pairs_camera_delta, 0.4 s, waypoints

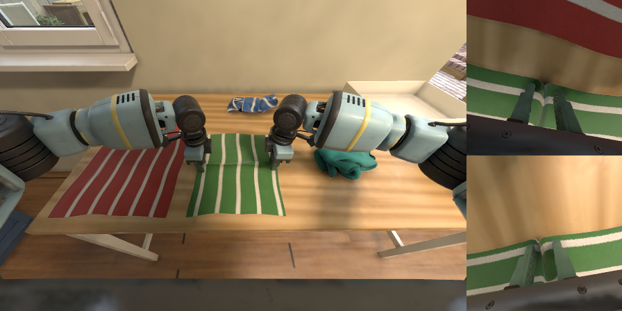R 141 27 546, -1 64 77, 0 77 -64, 26. L -109 32 542, 0 64 77, 2 -77 64, 29. Base. Head 0 50. Camera 1250, 0 -64 -77

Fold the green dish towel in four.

R: position x=+0 y=+2 z=+3 rotation rx=-0.1 ry=+0.0 rz=+0.0 grip=-1 | L: position x=-1 y=+1 z=+3 rotation rx=+0.1 ry=+0.0 rz=-0.1 grip=-4 | base forward=+0 left=+0 turn_left=+0.0 | head pan=+0.1 tilt=+0.0
